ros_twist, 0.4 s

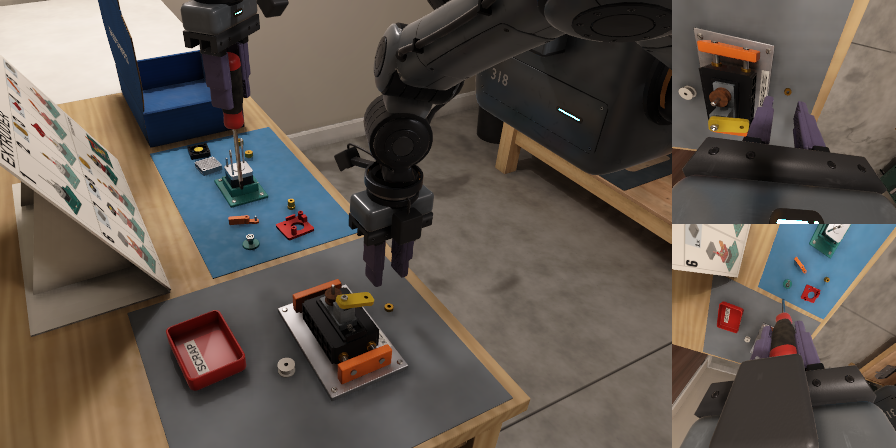R 454 -180 271, -1 1 -100, -79 -61 0, 30. L 329 32 77, 0 0 -100, -100 -1 0, 30. Base. Camera 657 525 595, -36 -71 -60, -89 45 0

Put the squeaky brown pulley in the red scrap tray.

right_twist: {linear: {x: 0.000, y: 0.000, z: 0.000}, angular: {x: 0.00, y: 0.00, z: 0.00}}
right_gripper: {position: 0.000}
left_twist: {linear: {x: 0.150, y: 0.001, z: 0.084}, angular: {x: 0.00, y: 0.00, z: 0.00}}
left_gripper: {position: 0.030}
cmd_vel: {linear: {x: 0.000, y: 0.000}, angular: {z: 0.000}}
